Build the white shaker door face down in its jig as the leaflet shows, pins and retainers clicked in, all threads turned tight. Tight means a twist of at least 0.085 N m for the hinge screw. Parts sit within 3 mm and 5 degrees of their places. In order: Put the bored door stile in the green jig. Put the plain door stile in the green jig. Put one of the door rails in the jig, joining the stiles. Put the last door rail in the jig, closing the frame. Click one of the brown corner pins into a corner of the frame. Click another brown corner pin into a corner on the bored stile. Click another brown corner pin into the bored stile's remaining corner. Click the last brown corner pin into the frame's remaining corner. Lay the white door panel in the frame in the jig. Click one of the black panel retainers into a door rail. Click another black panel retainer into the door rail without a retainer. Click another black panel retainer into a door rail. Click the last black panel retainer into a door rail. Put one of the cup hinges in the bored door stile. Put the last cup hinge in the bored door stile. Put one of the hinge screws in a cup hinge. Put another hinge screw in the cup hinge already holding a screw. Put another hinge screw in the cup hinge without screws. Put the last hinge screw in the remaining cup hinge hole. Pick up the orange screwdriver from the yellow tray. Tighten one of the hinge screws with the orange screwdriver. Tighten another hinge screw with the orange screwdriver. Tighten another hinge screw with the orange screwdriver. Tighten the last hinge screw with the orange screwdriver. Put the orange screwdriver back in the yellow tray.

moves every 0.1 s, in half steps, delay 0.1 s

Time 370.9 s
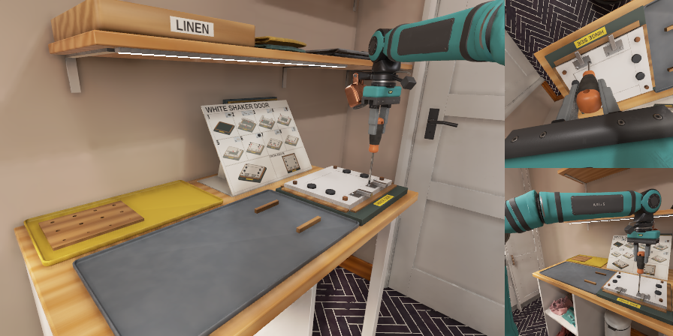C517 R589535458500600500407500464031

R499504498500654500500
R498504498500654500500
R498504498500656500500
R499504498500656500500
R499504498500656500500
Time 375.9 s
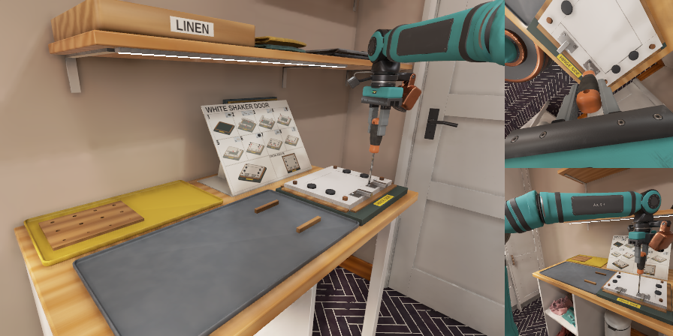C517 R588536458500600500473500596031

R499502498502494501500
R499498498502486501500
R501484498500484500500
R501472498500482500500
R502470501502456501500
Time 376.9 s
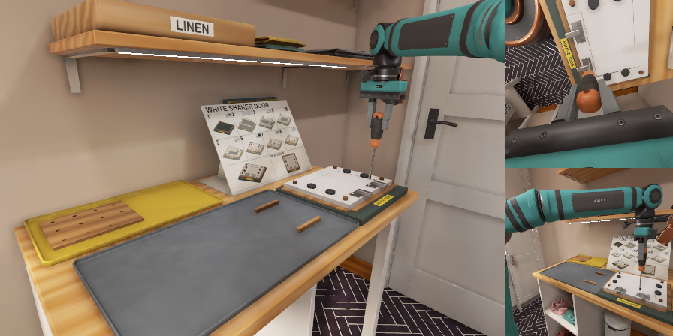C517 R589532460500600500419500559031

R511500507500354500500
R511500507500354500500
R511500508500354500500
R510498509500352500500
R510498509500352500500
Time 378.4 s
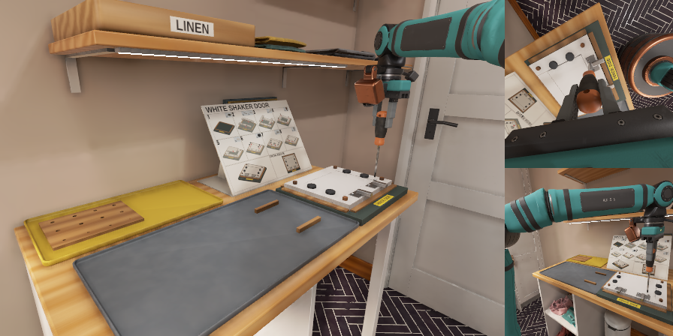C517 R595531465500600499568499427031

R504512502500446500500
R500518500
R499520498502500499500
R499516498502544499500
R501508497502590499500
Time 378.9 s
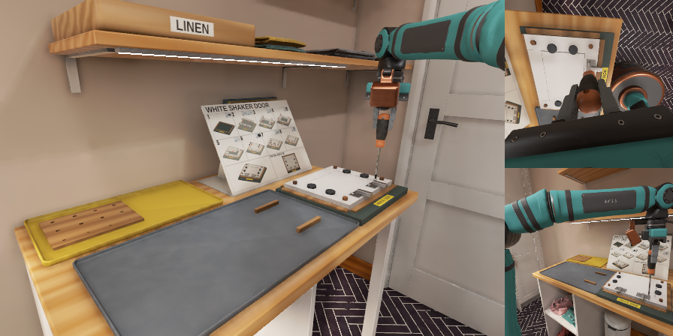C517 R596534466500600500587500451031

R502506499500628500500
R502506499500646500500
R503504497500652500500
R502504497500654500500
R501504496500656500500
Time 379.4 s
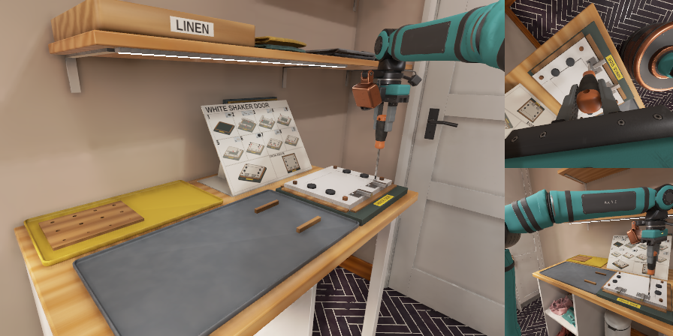C517 R596534466500600500522500402031

R500504496500656500500
R500504496500656500500
R499504496500654500500
R498504497500654500500
R499504496500656500500
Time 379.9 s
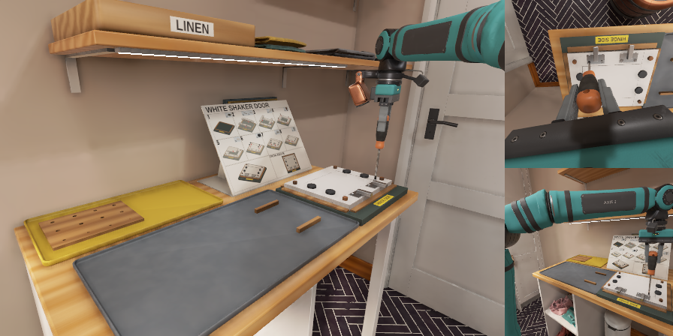C517 R596534466500600500427500431031

R498504496500656500500
R499504497500656500500
R499504498500656500500
R498504498500656500500
R498504498500656500500
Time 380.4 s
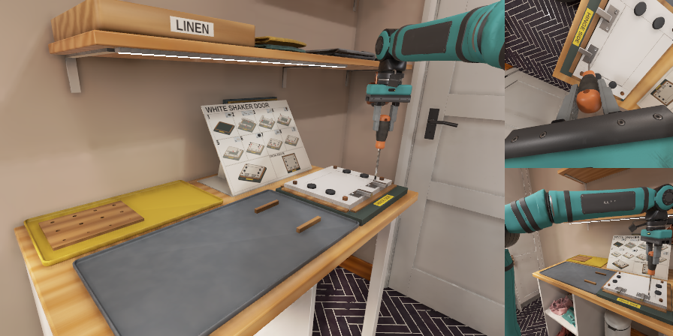C517 R596534466500600500404500528031

R499504498500654500500
R499504498500654500500
R499504499500654500500
R498504499500656500500
R498504499500656500500
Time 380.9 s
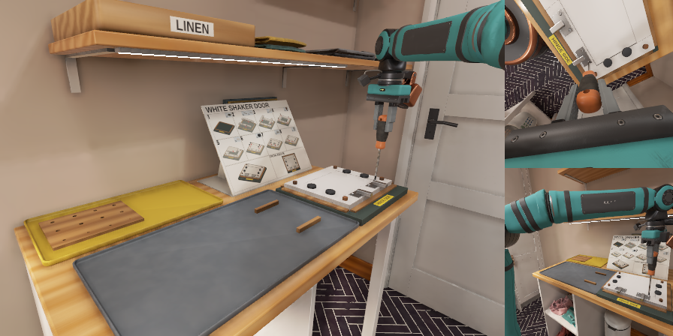C517 R596534466500600500474500597031

R498504500500656500500
R500504500500656500500
R500504500500656500500
R500504500500648500500
R502504499500610500500
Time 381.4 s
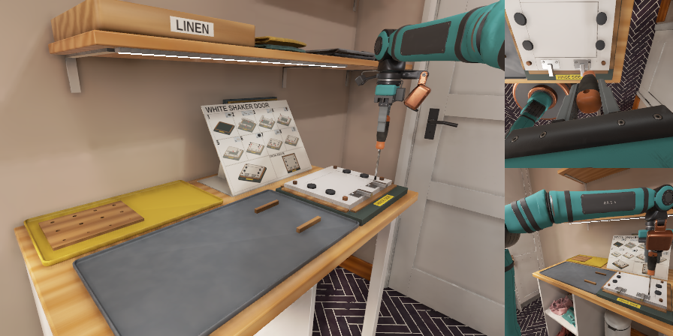C517 R596535466500600500570500571031

hold
R501504498
hold
hold
hold
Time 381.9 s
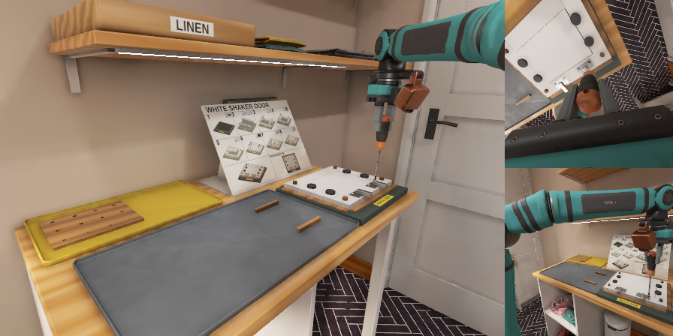C517 R596535466500600500591500541031

R499496497
R499490497500494500500
R499488497500456500500
R499490497502410501500
R500496496502372501500
R501498496500354500500
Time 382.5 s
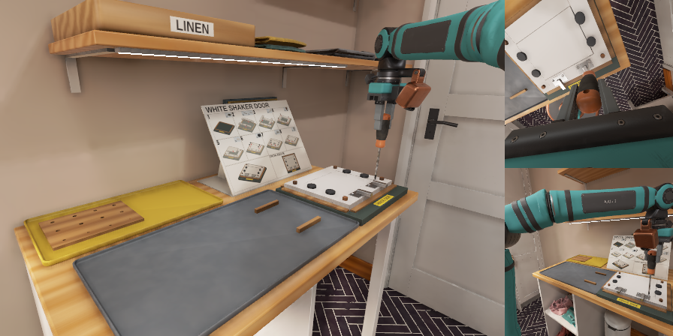C517 R596533466500600500578500563031

R501498496501350499500
R501500497502348499500
R501500497502348499500
R500500498500346500500
R500500498500346500500
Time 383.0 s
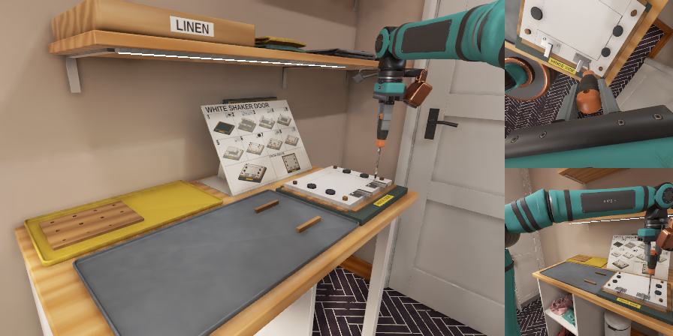C517 R596533466500600500489500599031

R500500498500346500500
R502500496500348500500
R502500497502348501500
R500500497501346501500
R501500497501346502500
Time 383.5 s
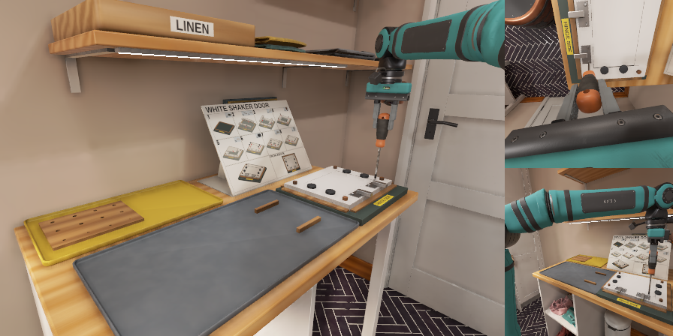C517 R596533466500600500409500542031

R499500498500346500500
R500498500500346500500
R500498500500346500500
R500500500500346500500
R501500498500346500500
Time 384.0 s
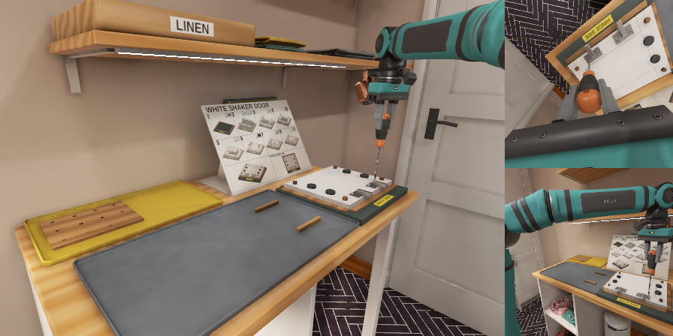C517 R596533466500600500418500443031

R501500498500346500500
R500500497500346500500
R499500498500348500500
R500500498500352500500
R500506498500388500500
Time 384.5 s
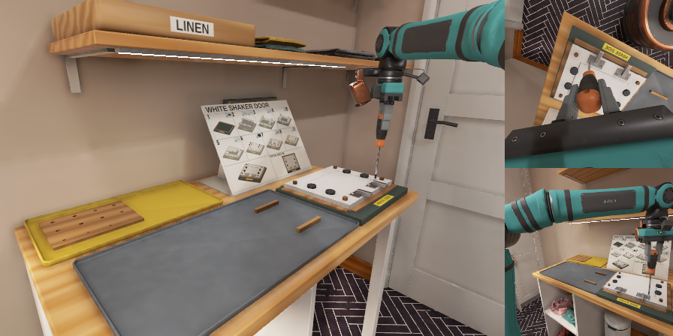C517 R596533466500600500507500400031

R500514498500438500500
R501514498500512500500
R501510498500578500500
R501504498500622500500
R501504498500644500500
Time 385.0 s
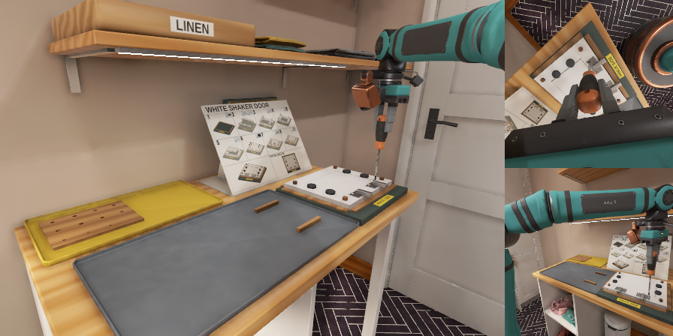C517 R596535466500600500522500402031

R500504498500652500500
R500504498500654500500
R499504496500654500500
R498504496500654500500
R499504496500656500500
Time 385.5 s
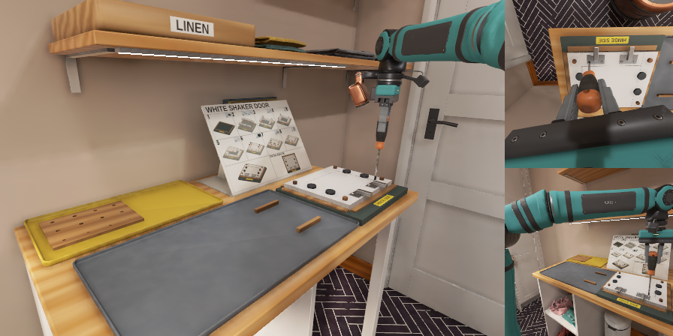C517 R596535466500600500429500429031

R500504497500656500500
R499504497500656500500
R499504498500656500500
R498504498500656500500
R498504498500656500500
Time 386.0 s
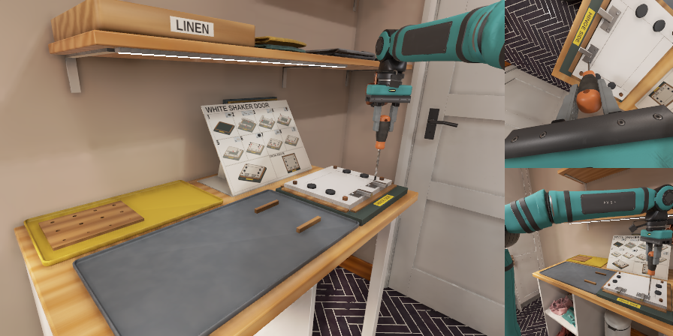C517 R596535466500600500403500524031

R497504499500654500500
R499504498500654500500
R499504499500654500500
R498504499500656500500
R498504499500656500500
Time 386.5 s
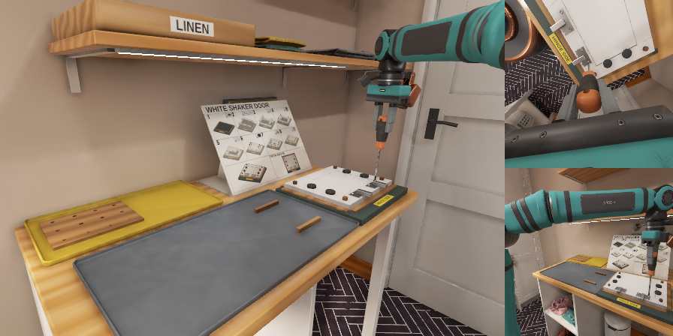C517 R596535466500600500471500596031

R500504500500656500500
R500504500500656500500
R500504500500656500500
R500504500500652500500
R500498500500618500500
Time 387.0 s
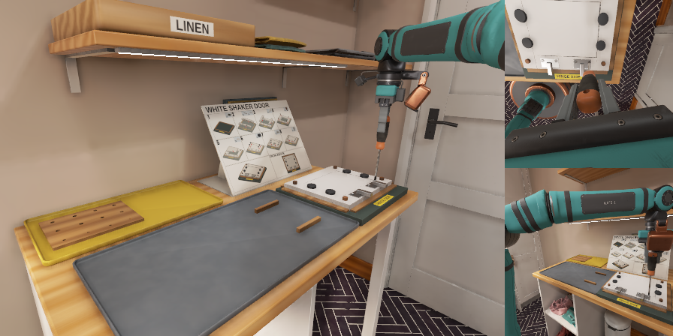C517 R596535466500600500567500574031

R501490499
R501488498500496500500
R500488496502428501500
R500494496502380501500
R499498497500358500500
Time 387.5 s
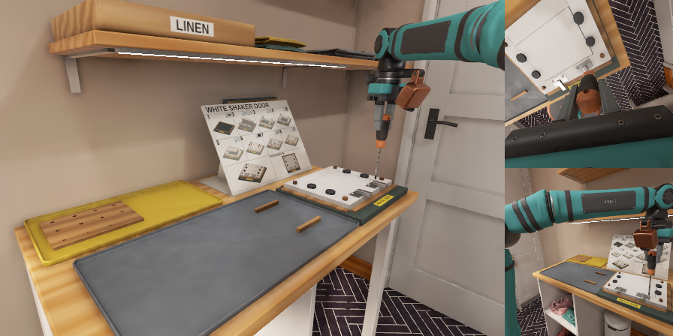C517 R596533466500600500580500560031

R500500497500350500500
R500500497500348500500
R501500497500348500500
R501500498502348500500
R500500498502346500500
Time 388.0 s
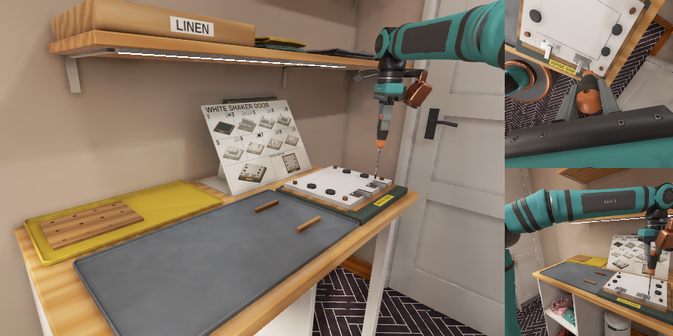C517 R596533466500600500493500600031

R501500496502346500500
R501500496500346500500
R501500498500346500500
R501500499500346500500
R499500498500346500500
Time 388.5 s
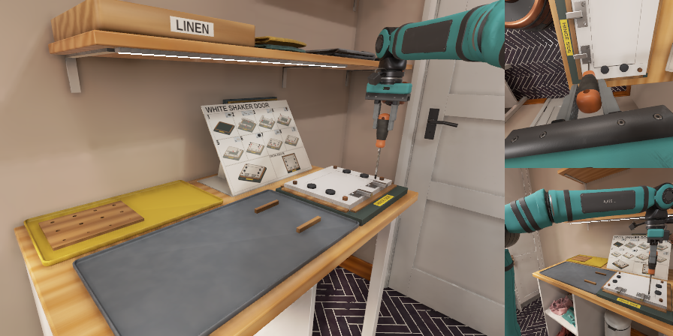C517 R596533466500600500411500545031

R499500498500348500500
R500500498500348500500
R500500498500346500500
R501500498499346502500
R501500498499346502500
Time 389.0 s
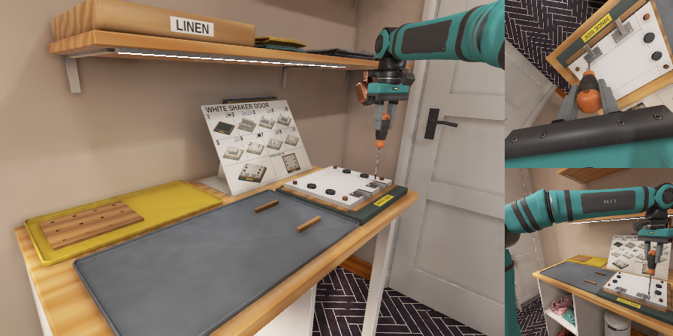C517 R596533466500600500416500447031

R501500498499346502500
R500500500500346500500
R499500498500346500500
R499500498500348500500
R500500498500380500500
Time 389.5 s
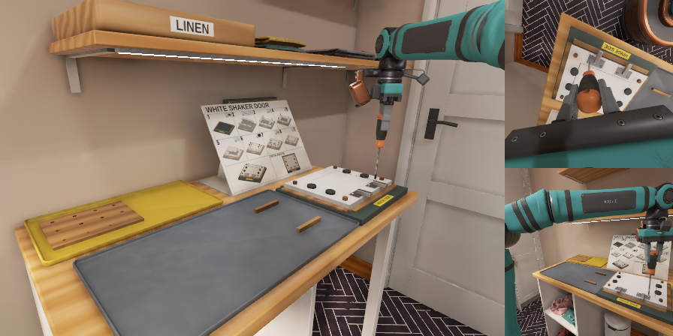C517 R596533466500600500503500400031

R500498498500424500500
hold
hold
hold
hold
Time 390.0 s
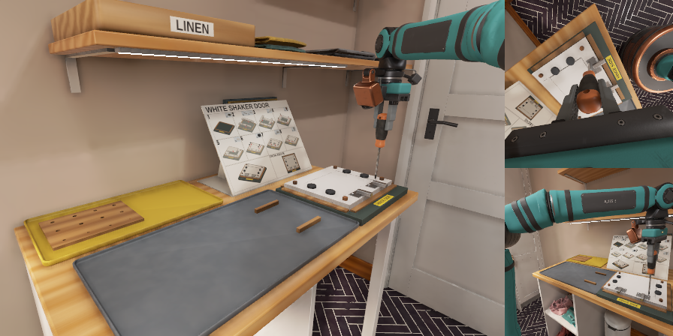C517 R596533466500600500545500410031

R499508497
R499514497500506500500
R501516498500544500500
R501510498500590500500
R501504498500628500500
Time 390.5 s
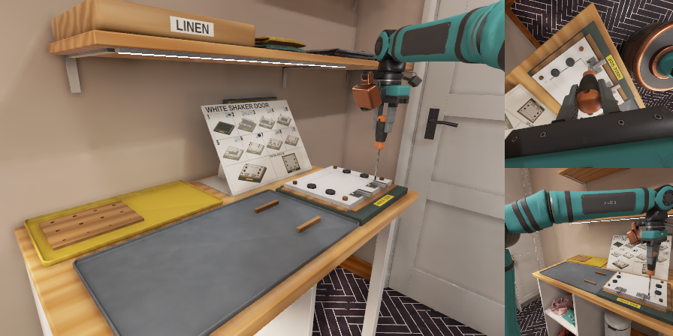C517 R596535466500600500529500404031

R501504498500646500500
R500504498500652500500
R500504496500654500500
R499504496500654500500
R500504496500654500500
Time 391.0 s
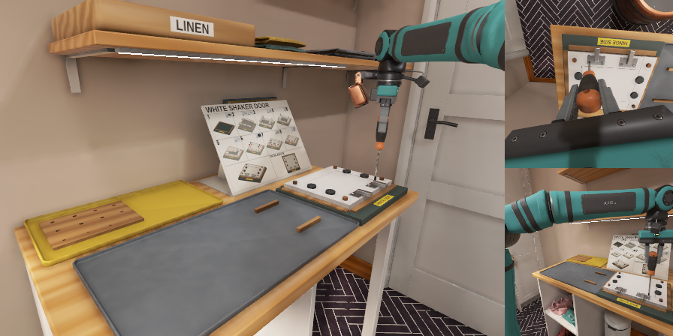C517 R596535466500600500435500424031

R500504497500654500500
R500504497500656500500
R499504497500656500500
R499504498500656500500
R498504498500654500500
